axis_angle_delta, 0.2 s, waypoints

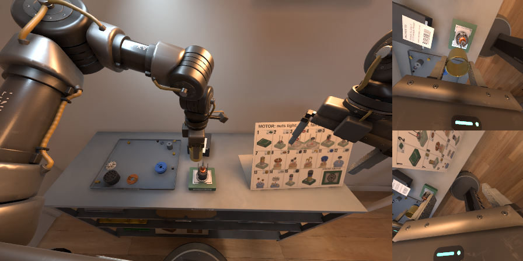R 359 -268 339, 0 0 -100, -64 -77 0, 110. L 439 41 212, -1 1 -100, -100 -10 0, 49. Base. Camera 133 8 589, 73 8 -67, 11 -99 0

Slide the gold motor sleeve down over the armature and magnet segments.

right position: 0.0 0.1 -0.1
left position: -0.8 -3.0 -2.1; rotation: -0.38 -0.92 0.06 0.3; gripper: 3.9
